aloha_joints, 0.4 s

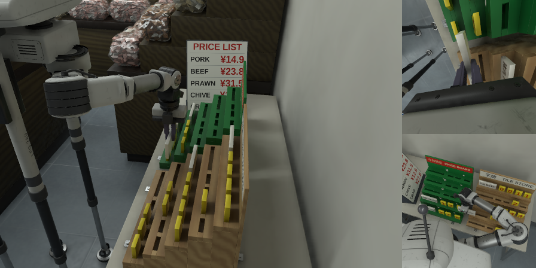R joints 68 107 -90 138 -79 78 -22, 564 8 178, 0 -1 -100, 100 0 0, 11. Torso joints 685. Base. Camera 761 -900 783, -8 84 -54, 99 11 3
[1.190, 1.870, -1.568, 2.405, -1.372, 1.357, -0.377, 0.10, 0.685, 0.000, 0.000, 0.000]

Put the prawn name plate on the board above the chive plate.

[0.858, 1.894, -1.550, 2.261, -1.313, 1.385, -0.188, 0.00, 0.685, 0.000, 0.000, 0.000]
